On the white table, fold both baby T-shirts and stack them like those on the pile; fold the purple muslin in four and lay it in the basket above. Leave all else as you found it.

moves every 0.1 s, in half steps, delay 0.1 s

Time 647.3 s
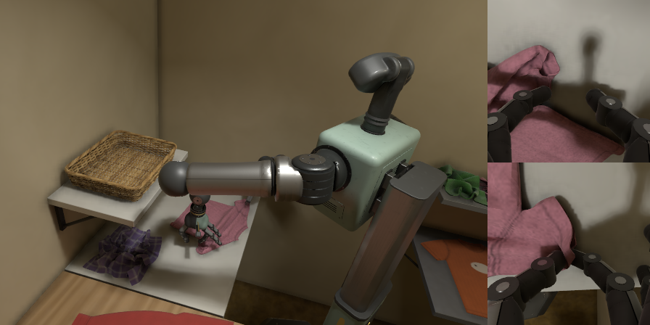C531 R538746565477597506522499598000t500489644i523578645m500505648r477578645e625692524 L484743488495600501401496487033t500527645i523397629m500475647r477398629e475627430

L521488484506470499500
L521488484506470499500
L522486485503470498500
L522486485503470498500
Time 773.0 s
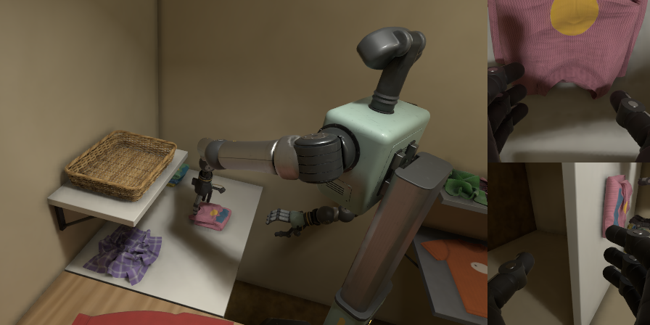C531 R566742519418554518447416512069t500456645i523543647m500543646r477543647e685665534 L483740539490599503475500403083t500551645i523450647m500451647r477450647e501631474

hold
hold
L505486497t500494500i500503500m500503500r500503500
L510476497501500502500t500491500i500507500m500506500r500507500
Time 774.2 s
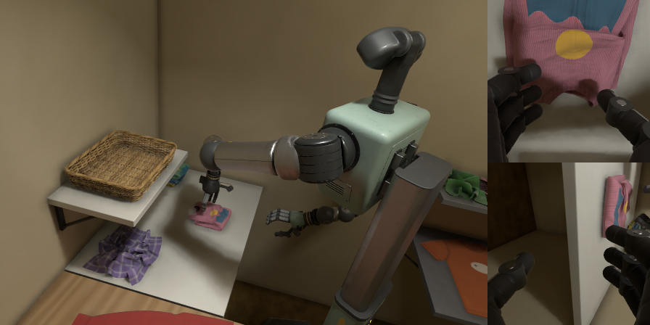C531 R566742519418554518447416512069t500456645i523543647m500543646r477543647e685665534 L492735537489599503475500403053t500537645i523466647m500466647r477467647e497630470

L524500493t500499500i500501500m500501500r500501500
L519506493t500496500i500502500m500503500r500502500
L518510494t500500501i500500501m500499500r500499500
L518510494m500499500
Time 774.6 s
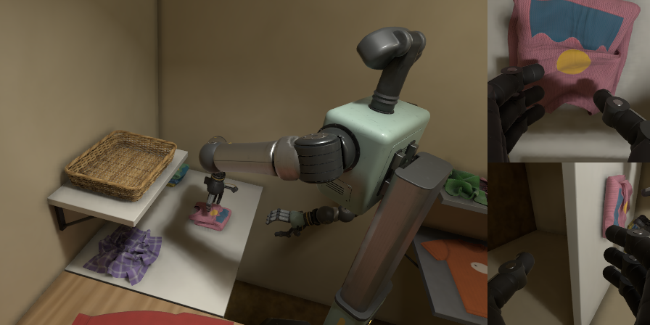C531 R566742519418554518447416512069t500456645i523543647m500543646r477543647e685665534 L497736537489599503475500403048t500534645i523468647m500468647r477468646e497631469

L511506496t500501500m500499500
hold
hold
Li500500499
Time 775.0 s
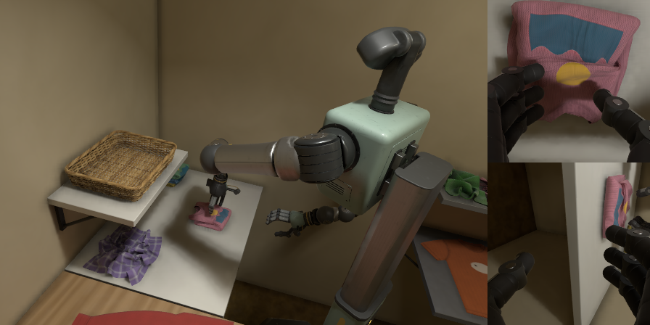C531 R566742519418554518447416512069t500456645i523543647m500543646r477543647e685665534 L499737536489599503475500403048t500534645i523468647m500468647r477468646e498632469

hold
hold
hold
L500498500
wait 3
L502504496
L502512496
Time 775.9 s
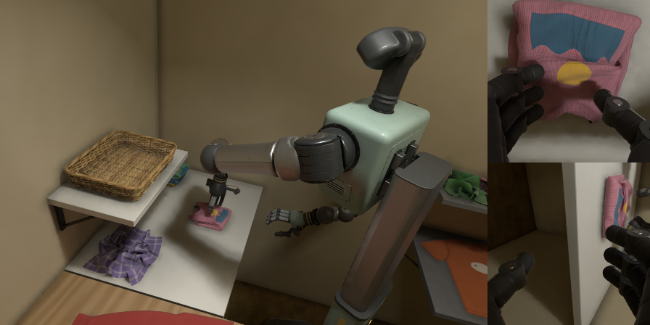C531 R566742519418554518447416512069t500456645i523543647m500543646r477543647e685665534 L499737536489599503475500403048t500534645i523468646m500468647r477468646e498632469

L504516495
L504514495
L504514495
L502514496
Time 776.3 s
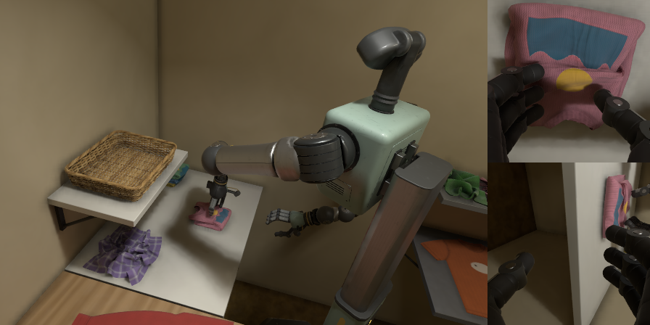C531 R566742519418554518447416512069t500456645i523543647m500543646r477543647e685665534 L500740536490599503475500403048t500534645i523468646m500468647r477468646e499634469

L502516496
L502514496
L502508496
hold
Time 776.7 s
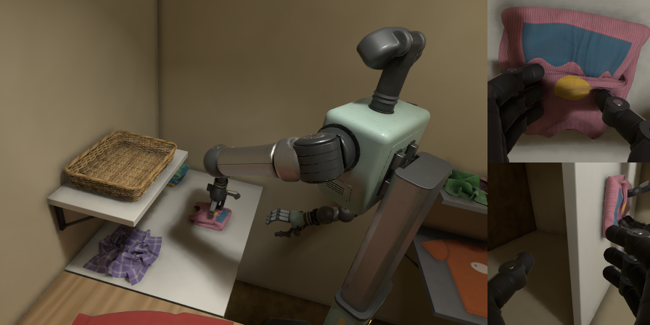C531 R566742519418554518447416512069t500456645i523543647m500543646r477543647e685665534 L500744536489599503475500403048t500534645i523468646m500468647r477468646e500636470

hold
hold
L501498497499500498500
L501500497
L501502497
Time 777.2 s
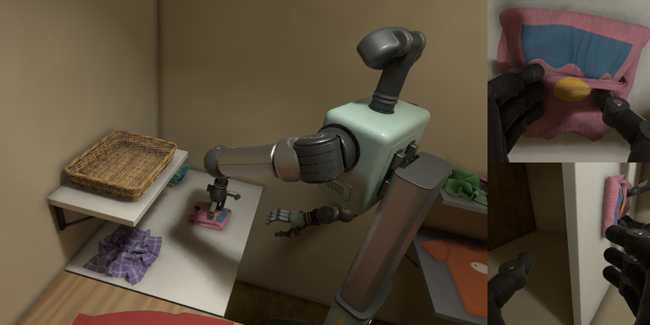C531 R566742519418554518447416512069t500456645i523543647m500543646r477543647e685665534 L500744536490599502475500403048t500534645i523468646m500468647r477468646e501636470

L501502497
L501502497
L501502497
L501504497
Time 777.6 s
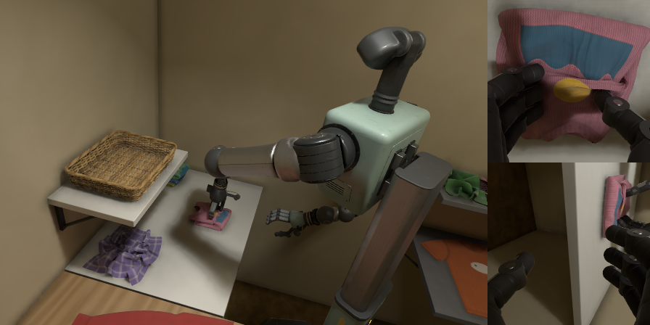C531 R566742519418554518447416512069t500456645i523543647m500543646r477543647e685665534 L500745536490599502475500403048t500534645i523468646m500468647r477468646e501636470

hold
L502502499
L502502499
L501502497
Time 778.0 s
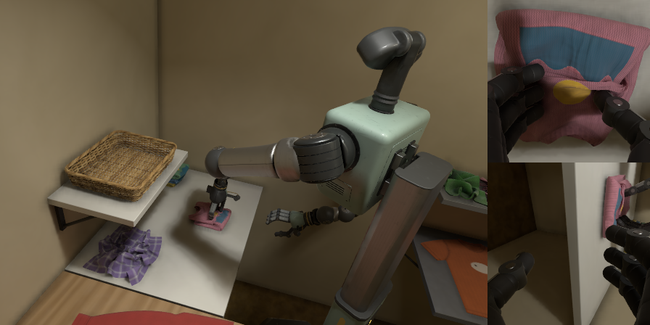C531 R566742519418554518447416512069t500456645i523543647m500543646r477543647e685665534 L500746536490599502475500403048t500534645i523468646m500468647r477468646e502637471

L499502498
hold
L501500497
hold
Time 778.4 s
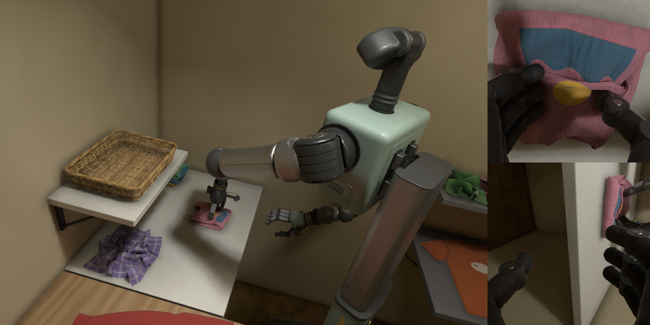C531 R566742519418554518447416512069t500456645i523543647m500543646r477543647e685665534 L500747536490599502475500403048t500534645i523468646m500468647r477468646e502637471

hold
Li500499501r500500501
hold
L507500496
L517500493r500501500
L526500492
L527500491501498502500
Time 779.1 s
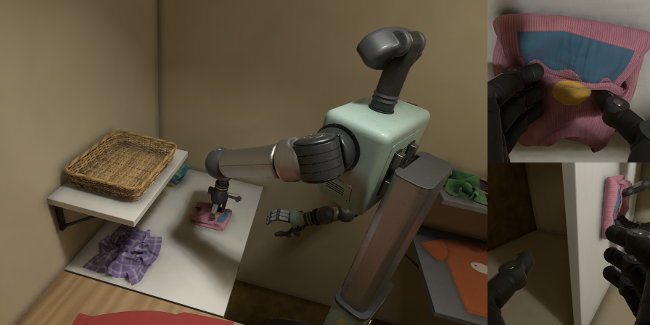C531 R566742519418554518447416512069t500456645i523543647m500543646r477543647e685665534 L503747535490599502475500403048t500534645i523468647m500468647r477468647e502637470

L527502491
L527502491
L530502492
L527502491i500501500
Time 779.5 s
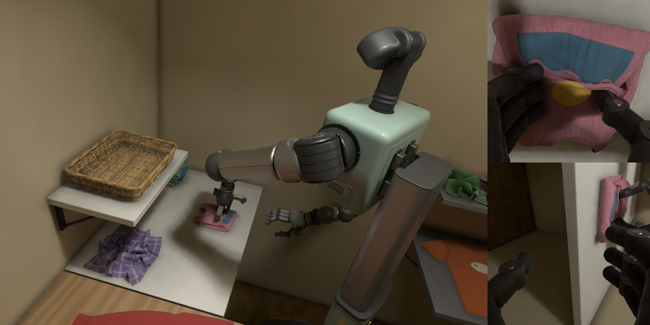C531 R566742519418554518447416512069t500456645i523543647m500543646r477543647e685665534 L508747534490599503476500403048t500534645i523468647m500468647r477468647e502639469

L527502491r500499500
L527500491i500501499
L527500491500498500500t500499500
L527500491
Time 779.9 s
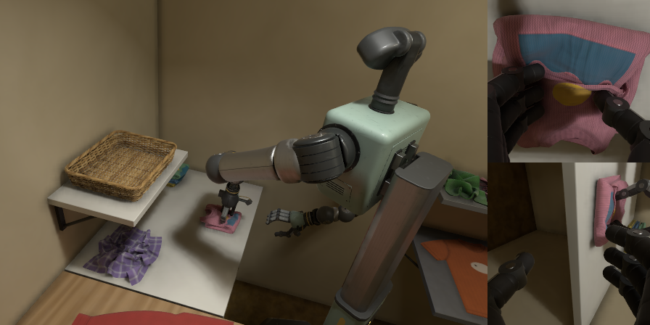C531 R566742519418554518447416512069t500456645i523543647m500543646r477543647e685665534 L514747532490599503476500403048t500534645i523469646m500468647r477468647e503640468

L527502491
L526502492i500499500
L527502491
L527500491
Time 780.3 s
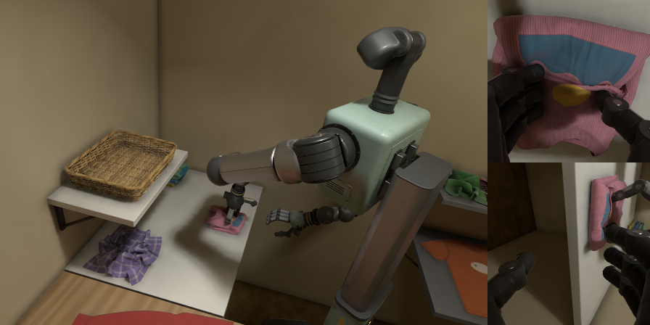C531 R566742519418554518447416512069t500456645i523543647m500543646r477543647e685665534 L520748531490599503477500403048t500533645i523468646m500468647r477468647e503642468

L527500491
L526502492i500500501
L527502491499498498500m500501500r500500499
L527500491
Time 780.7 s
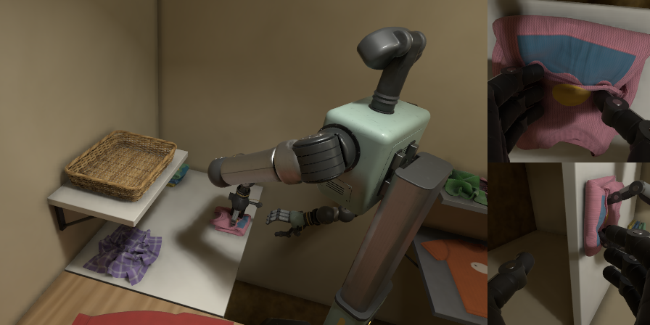C531 R566742519418554518447416512069t500456645i523543647m500543646r477543647e685665534 L525748530490599503477500403048t500533645i523468646m500468647r477468647e504643468

L527500491498498501500
L525502490
L527502491
L527502491t500501500i500499501r500500501
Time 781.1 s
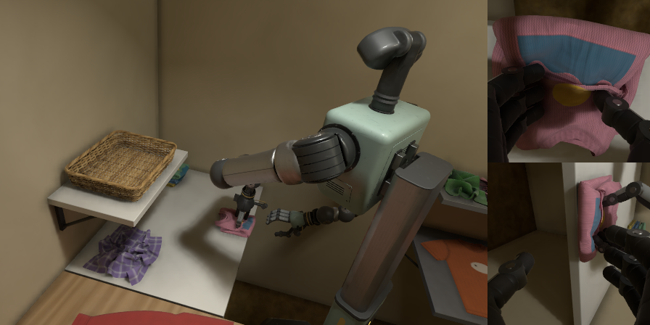C531 R566742519418554518447416512069t500456645i523543647m500543646r477543647e685665534 L531748528490599502479500402047t500533645i523468647m500468647r477468646e506645468

L521502492
L509502495500500500500
Li500499500m500499500
hold
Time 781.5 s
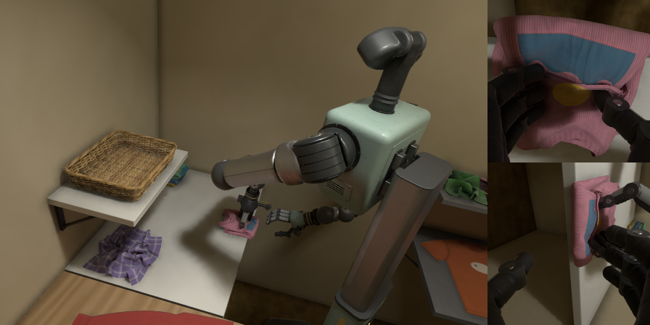C531 R566742519418554518447416512069t500456645i523543647m500543646r477543647e685665534 L535748527490599502479500402048t500534645i523468647m500468647r477468647e507646468

Li500501500m500501500r500501500
L500492496t500496500i500504500m500504500r500504500
L498480497t500493500i500508500m500508500r500507500
L495462499t500489500i500511500m500510500r500510500
L490446499t500488500i500512500m500511500r500511500e480474505
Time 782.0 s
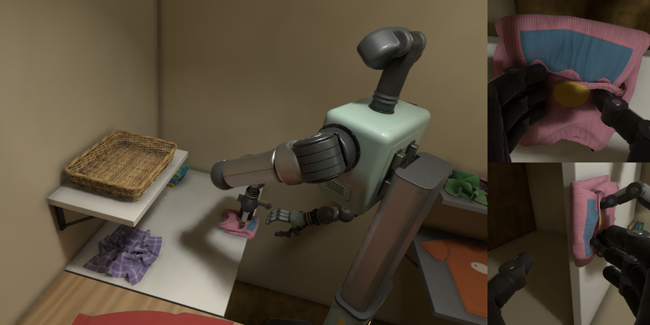C531 R566742519418554518447416512069t500456645i523543647m500543646r477543647e685665534 L535746527490599502478500402042t500532645i523471647m500471647r477471647e507645468

L480452481504492502500t500488500i500512500m500512500r500512500e462466490
L470472460511482503500t500489500i500505500m500507500r500507500e450476457
L465486444515476503500t500495500i500506500m500505500r500506500
L463490440518476503500t500495500m500504500r500504500
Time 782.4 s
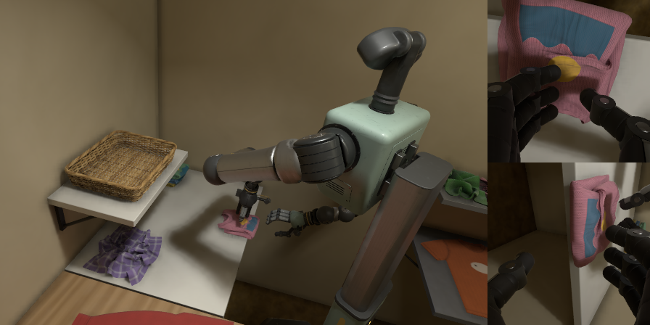C531 R566742520418554518447416512069t500456645i523543647m500543646r477543647e685665534 L531737524489599505485504401017t500519645i523484647m500484647r477484647e499640464

L463490440518474503500t500489496i500507498m500507498r500507498
L464490442518474503500t500498500i500502500m500502500r500502500
L467490443516474504500t500495498i500503499m500503499r500503499
L467490443517476506500t500503502i500499501m500499501r500499501
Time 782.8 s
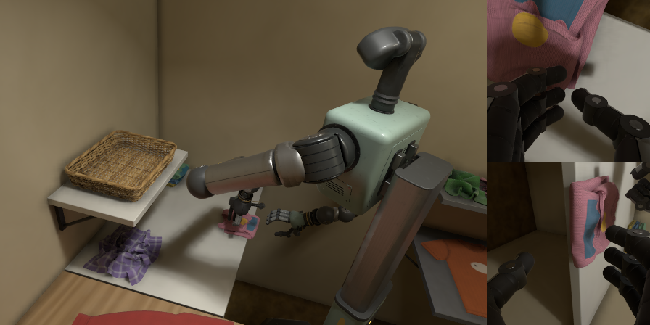C531 R566742519418554518447416512069t500456645i523543647m500543646r477543647e685665534 L523735511484597516504517401004t500511644i523489646m500489646r477489646e490640445

R497502499 L465490444519476505500t500502501
R491506501501500502500 L464490442518474503500
R485508502 L467488443518474503500i500499500
R485510502501500502500 L467490443518476503500
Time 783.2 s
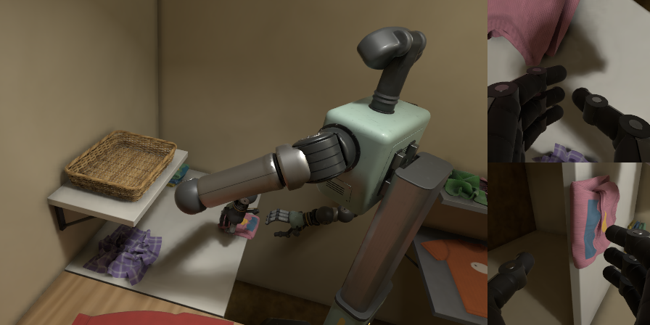C531 R565742519418554518447416512069t500456645i523543647m500543646r477543647e684665534 L515733500477594525521529407007t500513645i523489647m500488647r477488647e485638426

R486512504501500502500 L467490443518476503500
R488512503501500502500 L466490446519474505500
R486510504499500503500 L468490445519474505500e496464429
R486510504499500503500 L469490446518476503500
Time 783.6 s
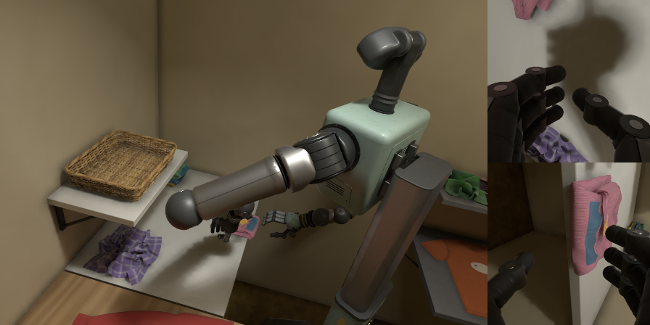C531 R562745520417553518448415511069t500456645i523543647m500543646r477543647e681667533 L507731487469590531538542417007t500513645i523488647m500488647r477488647e483633407

R487510505501500502500 L468488449518476503500
R486510504502500503500 L467488447519474505500
R488510503 L467488447519474505500
R488510503 L466488446519474505500
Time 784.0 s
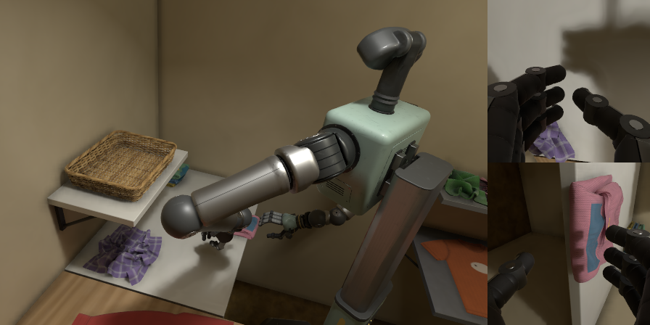C531 R558747521416551519450414511069t500456645i523543647m500543646r477543647e678669532 L500728476460585536551552432007t500513645i523488647m500488647r477488647e484627394

R486508504501500502500 L466486448519474505500
R484504505 L466488446519474505500
R484502505 L474490459515482505500e506496483
R484500505 L487494482506492503500
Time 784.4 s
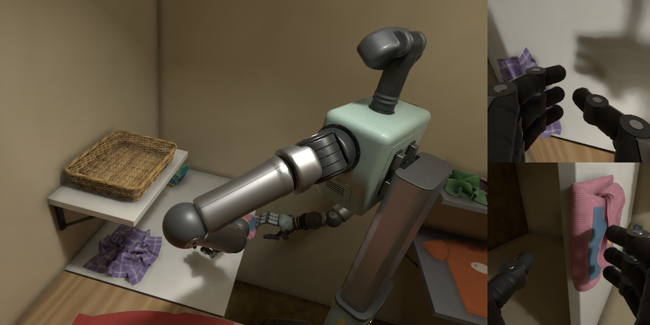C531 R555749522415550519451413510069t500456645i523543647m500543646r477543647e675671531 L492726464451579538561562450007t500513645i523488647m500488647r477488647e487624385

R484500505
R484502505
R486502504
R486500504
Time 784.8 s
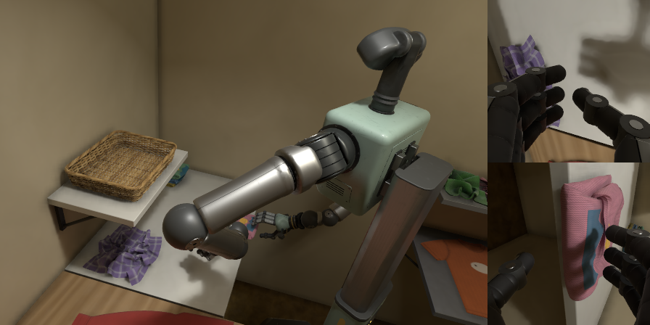C531 R551750523415550519451413510069t500456645i523543647m500543646r477543647e672672531 L490725461449577538562564454007t500513645i523488647m500488647r477488647e487624384

R490500503
hold
hold
R502498499
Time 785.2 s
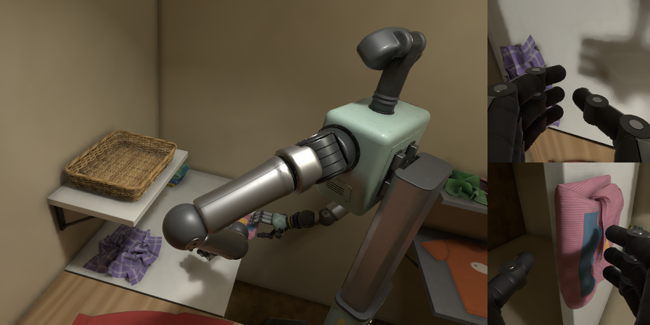C531 R548750524415550519451413510069t500456645i523543647m500543646r477543647e670673531 L490725461449577538562564454007t500513645i523488647m500488647r477488647e487624384

hold
L504498500
R504498500 L505500501
L506500503
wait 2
